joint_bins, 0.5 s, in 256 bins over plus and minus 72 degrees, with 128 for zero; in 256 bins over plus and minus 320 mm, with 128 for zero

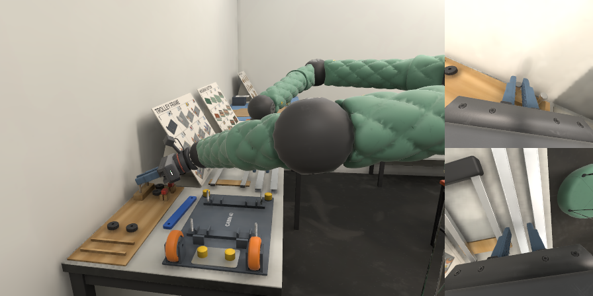R joints 92 42 -101 112 -93 81 -21, 715 -133 842, 0 0 -100, -100 0 0, 34. L joints 88 20 -108 79 16 -70 -77, 1064 61 867, 91 25 -34, 27 -96 0, 13. Torso joints 581. Base. Camera 645 860 1218, 19 -94 -29, -98 -19 -3

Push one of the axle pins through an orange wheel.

128 128 128 128 128 128 128 78 134 136 133 135 150 132 112 0 128 128 128 128
